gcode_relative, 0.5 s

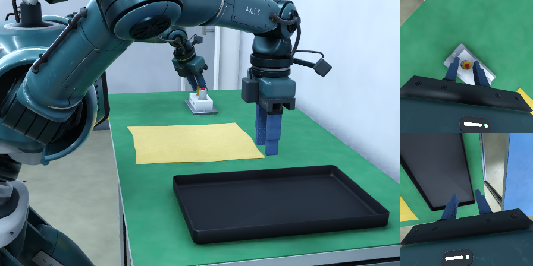R 421 -250 180, 1 0 -100, 1 -100 0, 40. L 484 584 62, 41 24 -88, 52 -86 0, 32. Base. Camera 129 -1035 487, 21 92 -33, 98 -21 2

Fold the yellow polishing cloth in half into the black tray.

T2 G91 G1 X-4.0 Y-6.2 Z40.7 A-0.3 B0.3 C1.2 S40.5
